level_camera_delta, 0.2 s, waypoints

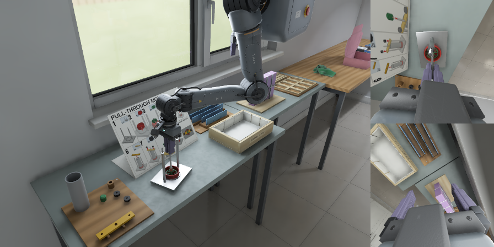R 290 444 1514, 0 100 0, -36 0 93, 94. L -76 657 906, 0 100 0, 74 0 -67, 7. Base. Camera 799, -1 51 86, 100 2 0

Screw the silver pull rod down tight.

R500500500 L501500500500500500521 B500500500
